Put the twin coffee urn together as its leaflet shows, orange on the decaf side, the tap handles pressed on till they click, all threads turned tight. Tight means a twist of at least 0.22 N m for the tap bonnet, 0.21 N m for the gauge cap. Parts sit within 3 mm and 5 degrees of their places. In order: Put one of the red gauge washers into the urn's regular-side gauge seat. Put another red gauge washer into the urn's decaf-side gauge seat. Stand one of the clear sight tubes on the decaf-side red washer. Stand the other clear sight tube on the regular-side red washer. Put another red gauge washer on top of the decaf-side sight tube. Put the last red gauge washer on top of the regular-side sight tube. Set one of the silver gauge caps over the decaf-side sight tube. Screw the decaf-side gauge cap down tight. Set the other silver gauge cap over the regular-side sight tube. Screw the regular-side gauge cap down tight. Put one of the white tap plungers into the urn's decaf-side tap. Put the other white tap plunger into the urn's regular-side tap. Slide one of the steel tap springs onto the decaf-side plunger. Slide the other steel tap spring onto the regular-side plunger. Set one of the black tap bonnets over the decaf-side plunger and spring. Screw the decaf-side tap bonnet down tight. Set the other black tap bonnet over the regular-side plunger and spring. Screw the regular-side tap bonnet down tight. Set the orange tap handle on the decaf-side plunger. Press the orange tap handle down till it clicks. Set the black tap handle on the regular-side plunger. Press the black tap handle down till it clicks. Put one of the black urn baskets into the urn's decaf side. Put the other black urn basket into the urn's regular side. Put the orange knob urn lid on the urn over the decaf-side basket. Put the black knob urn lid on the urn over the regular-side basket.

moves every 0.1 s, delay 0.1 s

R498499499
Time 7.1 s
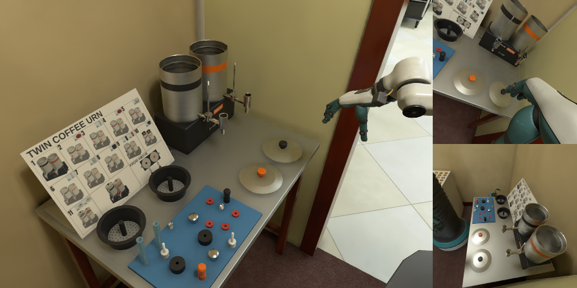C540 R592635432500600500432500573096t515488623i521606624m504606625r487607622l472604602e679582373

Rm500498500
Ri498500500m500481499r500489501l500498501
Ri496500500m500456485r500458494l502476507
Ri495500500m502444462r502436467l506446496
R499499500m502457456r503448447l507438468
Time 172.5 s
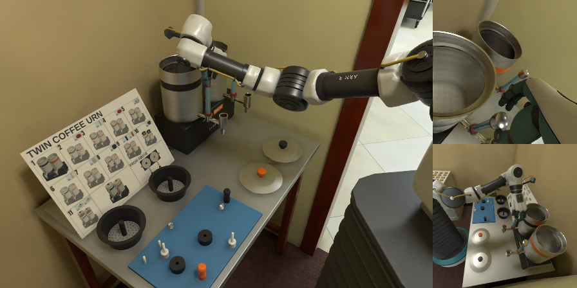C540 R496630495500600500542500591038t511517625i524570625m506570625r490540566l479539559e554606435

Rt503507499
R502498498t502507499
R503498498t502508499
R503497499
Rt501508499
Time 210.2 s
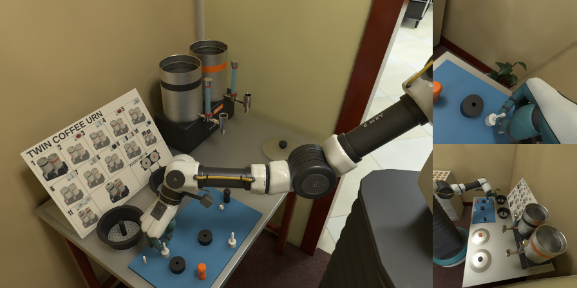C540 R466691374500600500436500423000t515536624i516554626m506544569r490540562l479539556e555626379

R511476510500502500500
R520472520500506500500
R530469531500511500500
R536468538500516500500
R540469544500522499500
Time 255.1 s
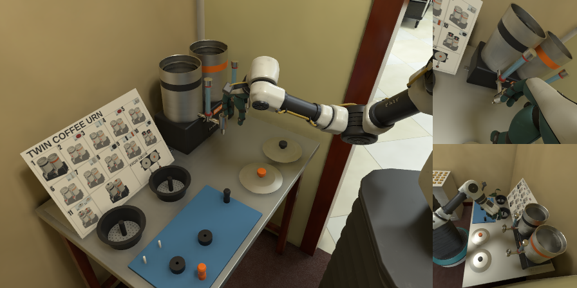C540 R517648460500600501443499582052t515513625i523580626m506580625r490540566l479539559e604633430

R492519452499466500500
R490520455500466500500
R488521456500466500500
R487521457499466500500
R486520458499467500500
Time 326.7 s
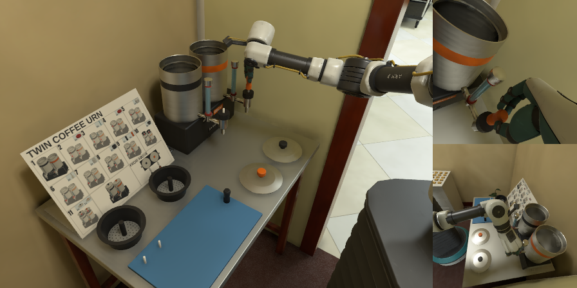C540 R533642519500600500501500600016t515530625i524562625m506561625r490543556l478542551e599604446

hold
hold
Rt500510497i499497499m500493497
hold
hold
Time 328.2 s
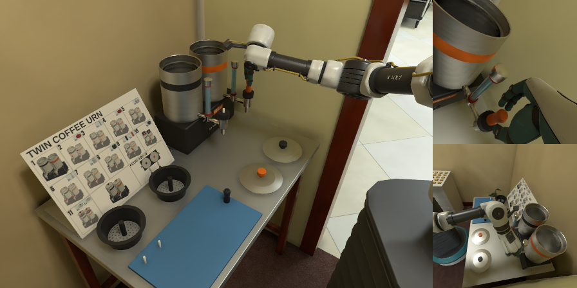C540 R533644519500600500501500600031t515523624i524569625m507569625r490542558l478541553e599605446

Rl500500503
Rr500500502l500500502
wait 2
R501493498r500500502l500500501
R501487498
R501483498r500500502
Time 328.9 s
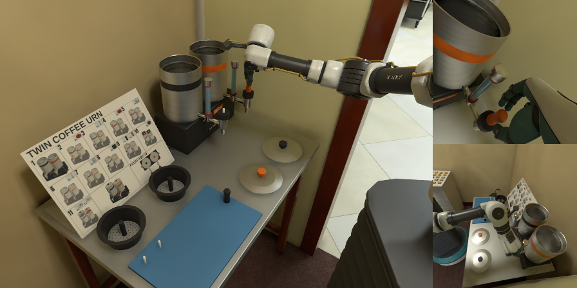C540 R533644519500600500501500600030t515524624i524569625m507569626r490541564l478540558e599605446

R501483498l501500501
R500488498r500499501
hold
hold
R501498499
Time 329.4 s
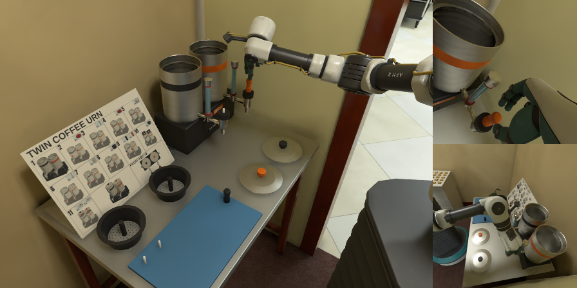C540 R533638519500600500501500600030t515524624i524569625m507569626r490540566l479540560e599602447

hold
Rt500504500i500496500m500494500
hold
Rt500504500i500496500
Rt500504500i500496500m500494499
Rt500504500i500496500m500494500
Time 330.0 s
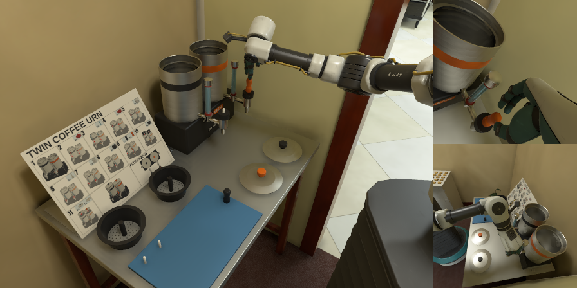C540 R533638519500600500501500600021t515528624i524565625m507563626r490540566l479540560e599602447

Ri500496500
Rt500504500i500496500m500495500
Rt500504500i500496500m500494500
Ri500495500
Rt499504500i500495500m500495500
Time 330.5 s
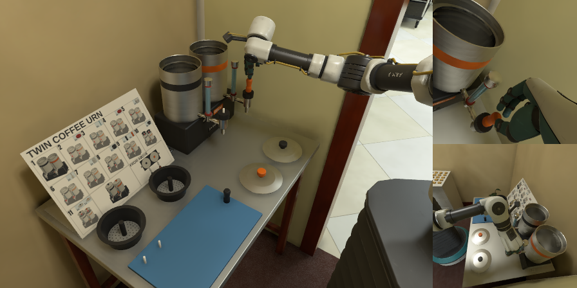C540 R533638519500600500501500600008t516534624i524559625m507554626r490540566l479540560e599602447

Rt499504500i500495500
Rt500504500i500495500
Rt500504500i500495500
Rt500504500
R501500498t500504500
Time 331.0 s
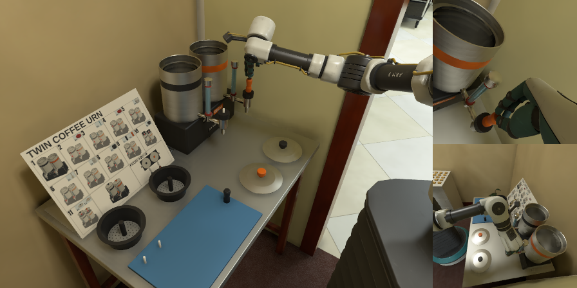C540 R533638519500600500501500600000t515539624i524552626m507551625r490540566l479540560e599602447

R501504498t500503499i499498499m499498499
R501509498t501507498i498496499m499496498r500500498l500500499
R501511499r500500497l500500497
R501511498t500504499i500498499m500498499
R501515498r500500497
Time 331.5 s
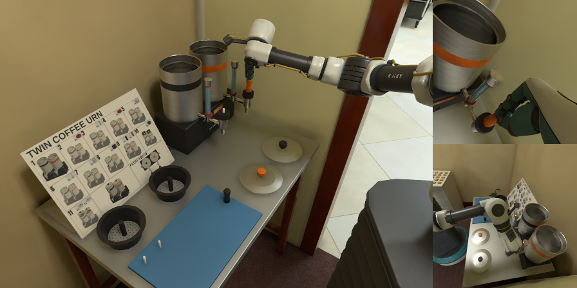C540 R533640519500600501501499600000t515541624i523548625m506549625r490540564l479540558e599603447

R501517498t501509497i499498499m500497499r500501498l500500498
Rt502511496i499496499m499494498r500500497l500500498
Rt501508497i499498499m500496499r500501498l500501498
hold
R501516497
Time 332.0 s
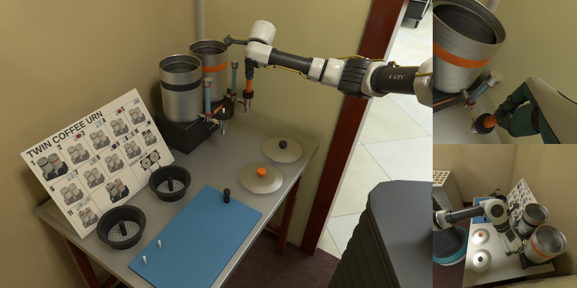C540 R533641519499600502501498600000t514539624i523547624m506548624r491541560l479540555e598604446

R501514497
R501509497
R501502497
R501496496
R501490496
R501489497m499499499
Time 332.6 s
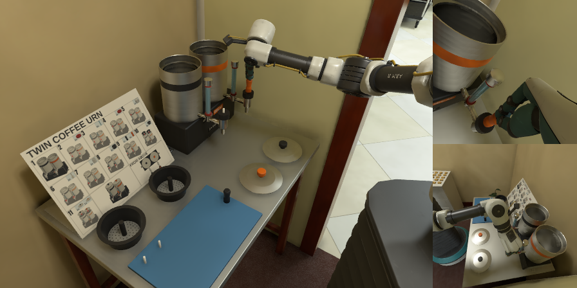C540 R533641519500600500501500600000t514539624i523546624m507547624r491541560l479541554e599603447

R500491497t502510497r499501500
Rt502511496i500499499m499498498r499501499l500500499
Rt502513496i499498499m500497498r499501498
Rt502514496m500496498r500501498l500500498
R500495497t502511497i500501500m500498499r500500499l500500499
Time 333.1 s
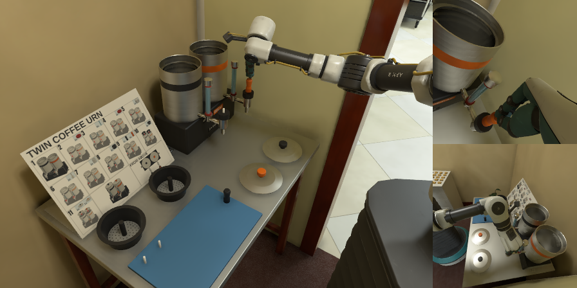C540 R533638519500600500501500600000t514540624i523546624m506548624r490542559l478541554e599602447

R500489492t502499499i502510501m500509500r500500502l501500502
R497486479t501485500i502521502m501518502r500497504l500500504
R492489461500499500500t501481501i501519500m501523502r500499506l500499503
R488498445500498500500t500482501i500517500m500516501r500499505
R486504435500497500500i499509499l500500502
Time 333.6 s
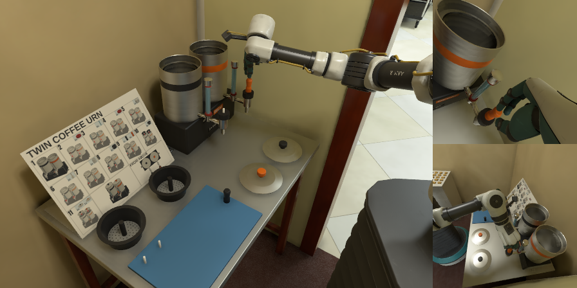C540 R531635512500600500501500600018t515530624i524563626m507564626r490540562l478540556e603601449

R485510431499496500500r500500502
R484515430499496500500i500502500l501500502
R484520433499495500500r500500501
R484525433499495500500
R485529435500495500500l500499501
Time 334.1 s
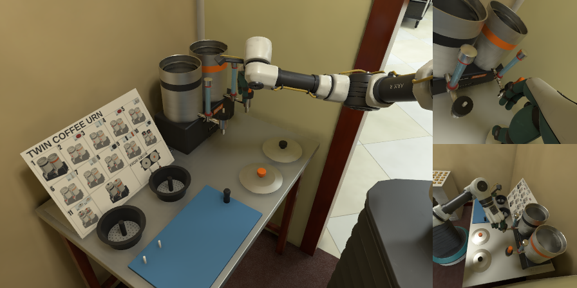C540 R524641480500600501495499600036t515521625i524572625m506572626r490540566l478540558e603615440

R485533437500496500500
R486537439500496500500
R487540441499496500500
R487542443500495500500
R488543445500496500500
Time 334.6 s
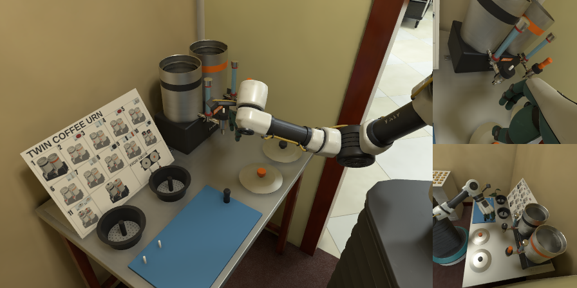C540 R517657450500600500487500599036t515521625i524572625m506572626r490540566l478539559e594639410

R488545448500497500500
R489544453500498500500
R492539463
R495531475500499500500
R498519487
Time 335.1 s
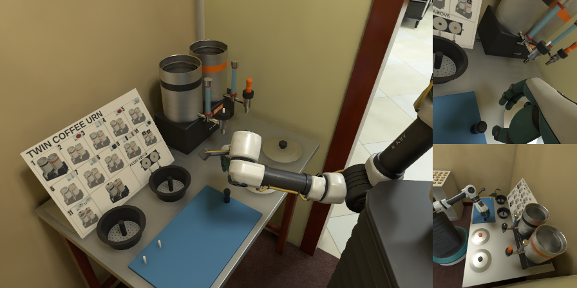C540 R512679427500600500483500598036t515521625i524572625m506572626r490540566l478539559e593646383

R500508495
hold
hold
hold
hold
R500506500
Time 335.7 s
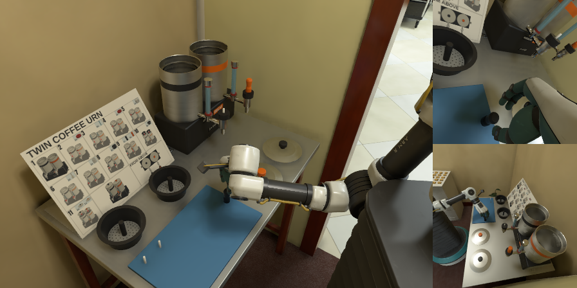C540 R511684423500600500482500598036t515521625i524572625m506572626r490540566l478539559e593647380

R500514500
R500520500
R500518499
R500511499
hold
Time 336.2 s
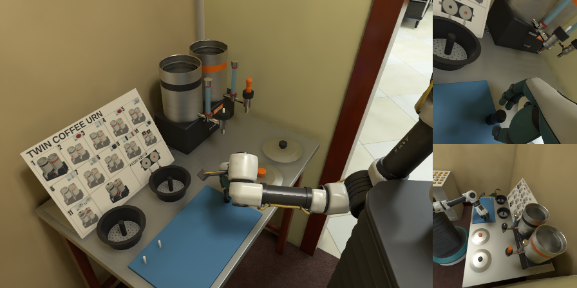C540 R511692424500600500482500598036t515521625i524572625m506572626r490540566l478539559e594647379

R501499499
hold
hold
Rt500506500i500495500m500494500
hold
Rt500506500i500495500m500494500
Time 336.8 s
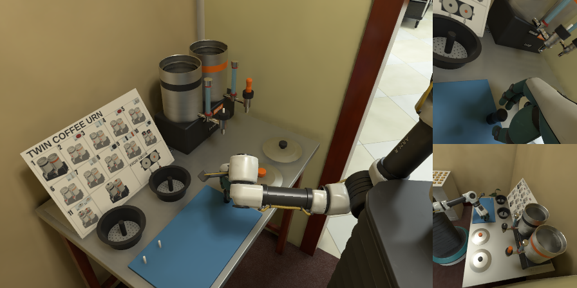C540 R511692424500600500482500598035t515522625i524571626m506571626r490540566l478539559e594647379

Rt500505500i500494500m500494500
Rt500505500i500495500m500494500
Rt500505500i500494500m500494500
Rt500500499i500494500
Rt500504499i500498500m500498499
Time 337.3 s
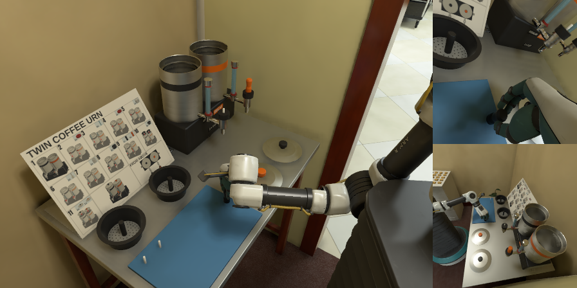C540 R511692424500600500482500598019t515529625i524563626m506562626r490540566l478539559e594647379

R500499499t500509498i499498499m500497498r500500498l501500499
Rt501515496i499497498m500496497r500500497l501501497
Rt501512497
Ri499494498m500494498r500500497
Rm500493498r500500497l500500498
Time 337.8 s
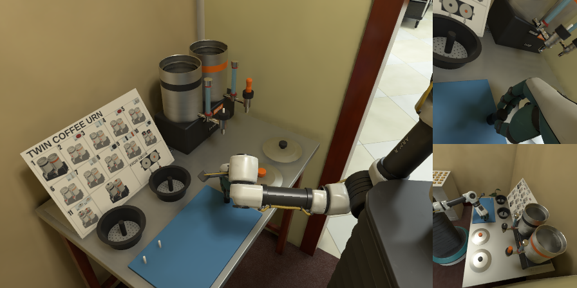C540 R511692424500600500482500598016t515531624i524563626m506562625r490540564l479540557e594647379

Ri499493498l500500498
Rt501511497r500500497l500501498
R500497499l501501498
R500489500t501512497m499493497r500501497l500501498
R500478502l500501498
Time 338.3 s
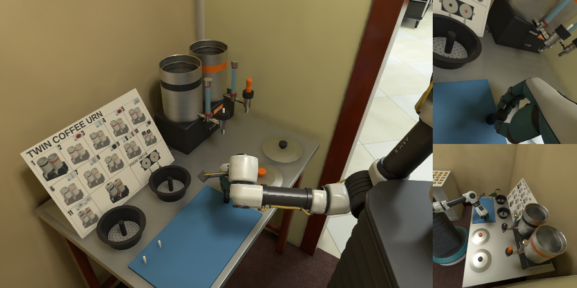C540 R511692424500600500482500598016t515531624i524562625m507561626r490540560l479541554e594647379

R499463508r500501498l500500498
R498451515
R497442525500499500500r500501498l500500499
R497440532
R497443541500498500500
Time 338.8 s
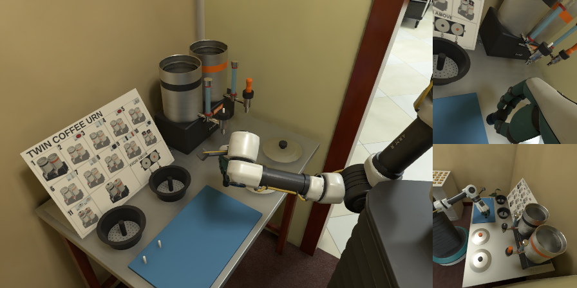C540 R510674429500600500482500598016t515531624i524562625m506561625r490541557l478541551e591646386

R498448547500498500500r499502499
R499453554500498499500
R500456557
R500460559500499500500
R500463559500498500500
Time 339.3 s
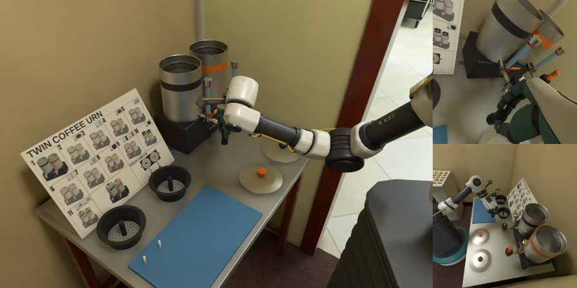C540 R509650453500600500479500598016t515531624i524562625m506561625r489543556l478541551e586635412

R500468558
R501474554
R501487540501500501500
R501497527
R500501512
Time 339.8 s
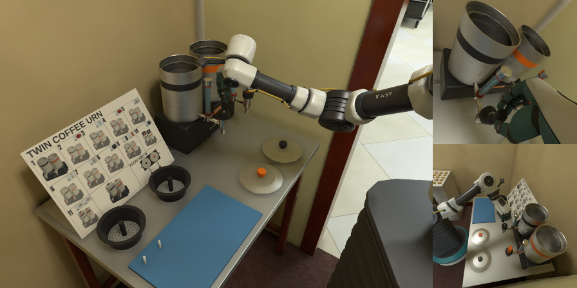C540 R509638480501600499477501597016t515531624i524562625m506561625r489543556l478541551e585620431

hold
hold
R501499498
hold
R501499499
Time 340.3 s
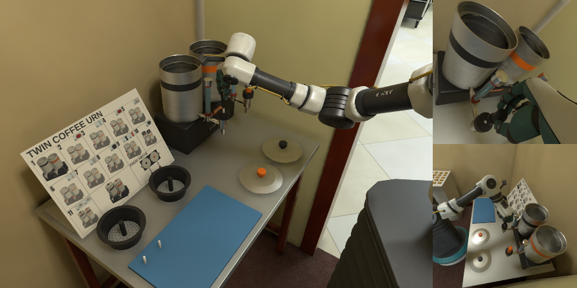C540 R509638484500600500477500597016t515531624i524562625m506561625r489543556l478541551e586619432

R501500499
R501503499
R501506498
R500507498
R500507499
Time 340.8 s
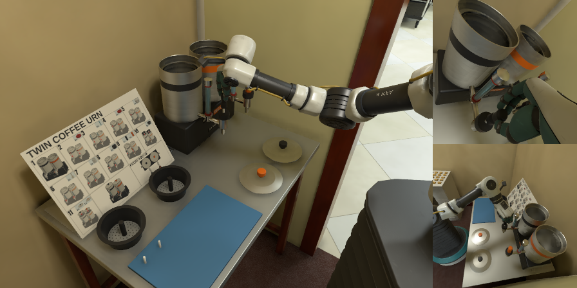C540 R509640484500600500477500597016t515531624i524562625m506561625r489543556l478541551e586619432

R501506499
R501506499
R501504499t502513497m500494498
hold
R501499499
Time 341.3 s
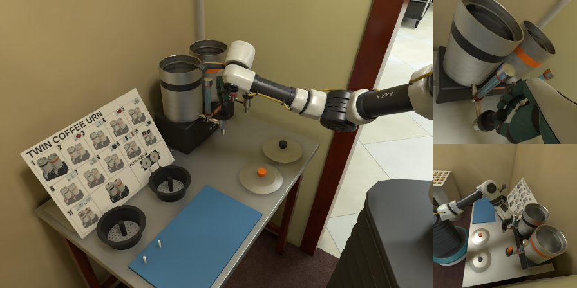C540 R509644484500600500477500597016t515531625i524562625m506561625r489543556l478541551e587621431

hold
hold
Rt501509497i499495498m500495498
Rt500503499i500498499m500498499
Rt500499500i500501500m500501500
Rt500497500i500503500m500504500
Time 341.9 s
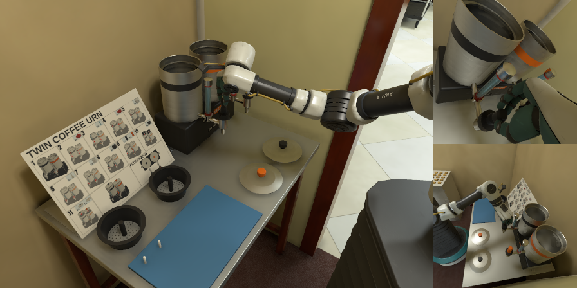C540 R509644484500600500477500597017t516530625i524562625m506561626r489543556l478541551e587621431

Rt500495500i500505500m500505500
Rt500493500i500508500m500509500r500498504l500500503
Rt500496500i499505500m500506500r500499503l500499503
Ri499502500m500503499r500498507l501498506
Rr500499504
